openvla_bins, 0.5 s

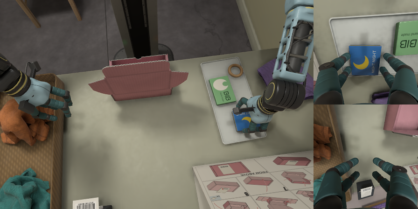R -281 17 593, 30 44 85, 95 -24 -21, 31, tips 18 -23 131, 19 24 131, -19 23 131, -19 -23 132. L 318 46 709, 2 33 95, -11 -94 33, 73, tips 19 47 132, 19 -42 133, -19 -42 133, -19 43 133. Base. Camera 1507, -2 -33 -94

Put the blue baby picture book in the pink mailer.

128 128 128 128 128 128 70 128 128 128 128 128 128 128 128 128 128 128 128 129 130 135 128 128 128 210 128 127 128 128 130 128 128 130 128 128 126 128 128 128 128
